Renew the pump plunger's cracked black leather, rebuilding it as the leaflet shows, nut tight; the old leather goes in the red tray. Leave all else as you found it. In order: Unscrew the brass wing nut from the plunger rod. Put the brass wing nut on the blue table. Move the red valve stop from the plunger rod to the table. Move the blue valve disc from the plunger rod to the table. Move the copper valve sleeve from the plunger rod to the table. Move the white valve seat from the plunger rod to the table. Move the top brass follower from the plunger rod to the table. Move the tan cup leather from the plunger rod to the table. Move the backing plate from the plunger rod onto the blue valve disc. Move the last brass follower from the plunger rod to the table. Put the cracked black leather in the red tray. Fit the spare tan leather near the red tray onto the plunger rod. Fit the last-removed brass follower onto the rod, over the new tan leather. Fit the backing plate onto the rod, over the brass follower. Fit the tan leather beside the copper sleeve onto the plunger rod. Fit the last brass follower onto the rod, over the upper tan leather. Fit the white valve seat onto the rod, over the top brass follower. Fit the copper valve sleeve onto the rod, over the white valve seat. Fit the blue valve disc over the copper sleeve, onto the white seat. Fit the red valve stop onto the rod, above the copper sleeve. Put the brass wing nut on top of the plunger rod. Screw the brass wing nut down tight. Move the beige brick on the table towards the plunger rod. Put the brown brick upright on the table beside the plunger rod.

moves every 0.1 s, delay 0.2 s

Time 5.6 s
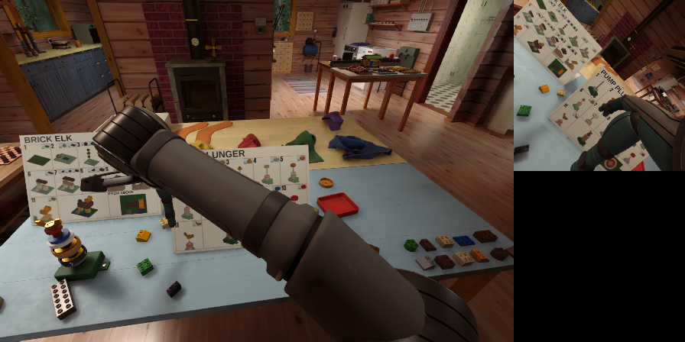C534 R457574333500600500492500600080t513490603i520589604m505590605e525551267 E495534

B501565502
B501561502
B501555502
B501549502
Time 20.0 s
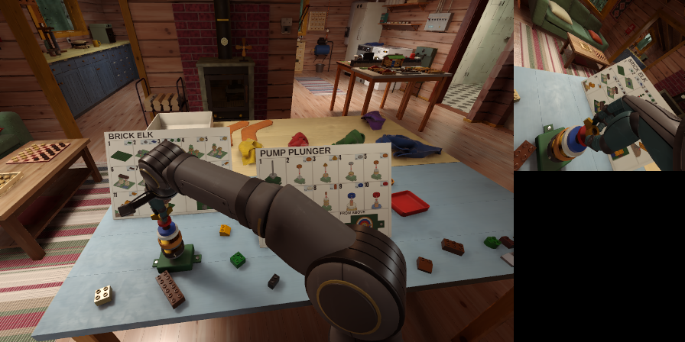C534 R438600345499600500438499579014t513524605i520551606m505552606e521560281 E495534

R501497500t501511497i499495498m500495498
R501488500
R498480499t501508498
R484480492500499500500t501506498i500497499m500496498
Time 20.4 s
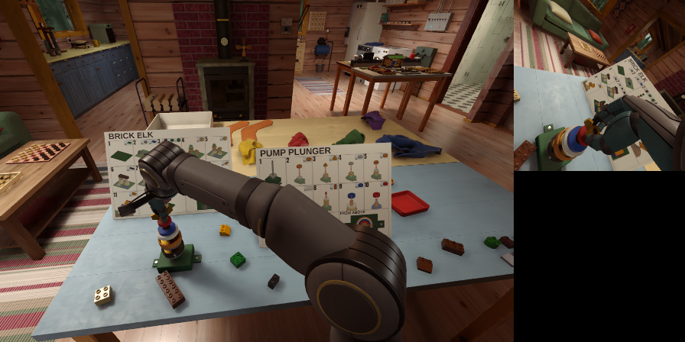C534 R438600345499600500438500579012t513526604i520551605m506552605e521560281 E495534

R469489485
R457509479500498500500
R454528477500497500500m499497499
R457545479500497500500
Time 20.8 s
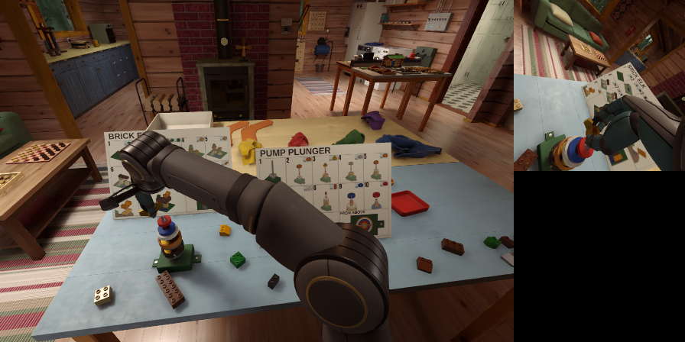C534 R432594342500600500437500578013t513525604i520550605m506552605e518561283 E495534

R464555481500497500500
R472562486500497500500
R479566489t501509498i499496499m500496498
R486567493500498501500t501510498m500495498
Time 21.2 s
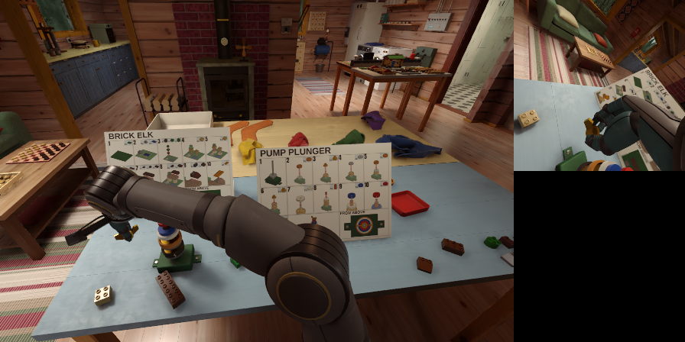C534 R418609335500600500435500576013t513525604i520550605m505552605e511565287 E495534

R491566495500498501500i499495499
R496558497500497500500e491511510
R498547498
R500534499t500508498i499496499m500496499
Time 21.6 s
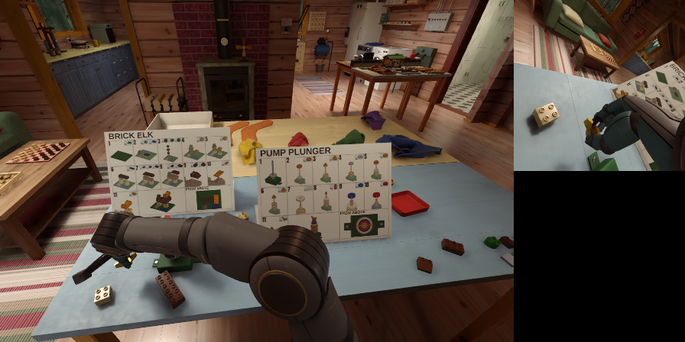C534 R413631332500600500433500574012t513526604i520550605m505552605e506568289 E495534

R501523500t500507498i499497499
R501513500
hold
hold
